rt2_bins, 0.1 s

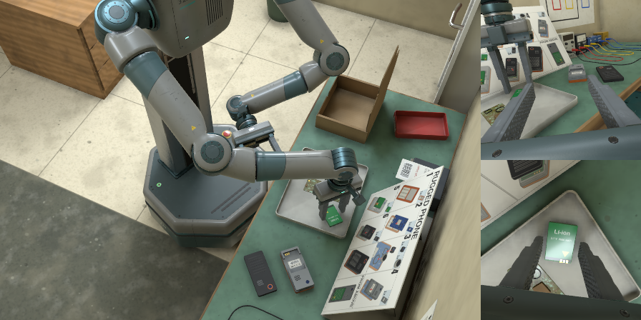R 699 -20 33, 0 0 -100, -34 -94 0, 54. L 497 -78 90, 94 -34 -6, -34 -94 0, 80. Camera 1106 -685 1428, -44 35 -83, 67 74 -4

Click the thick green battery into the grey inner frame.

0 128 127 122 128 128 128 147 128 128 128 128 128 128 95
